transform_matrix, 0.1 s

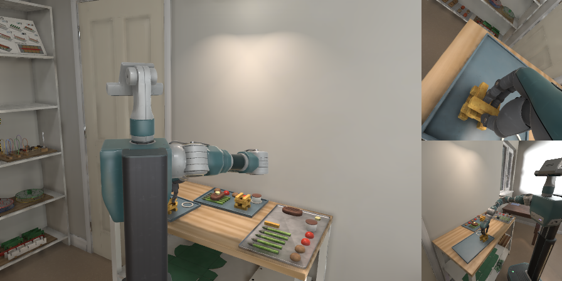R 504 -149 75, 0 2 -100, 78 63 2, 12, tips 15 33 125, 23 60 126, 6 60 126, -10 41 58, -22 41 53. Base. Camera -922 28 691, 95 -24 -22, -24 -97 3
matrix: -0.629 0.777 0.003 0.504 0.777 0.629 0.022 -0.149 0.015 0.016 -1.000 0.075; gripper: 0.012; thumb: 0.015 0.033 0.125; index: 0.023 0.060 0.126; middle: 0.006 0.060 0.126; ring: -0.010 0.041 0.058; little: -0.022 0.041 0.053
base: 0.000 0.000 0.000

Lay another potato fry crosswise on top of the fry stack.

matrix: -0.629 0.777 0.004 0.506 0.777 0.629 0.022 -0.148 0.015 0.017 -1.000 0.070; gripper: 0.000; thumb: 0.015 0.042 0.122; index: 0.023 0.055 0.125; middle: 0.007 0.056 0.124; ring: -0.011 0.042 0.057; little: -0.021 0.041 0.053
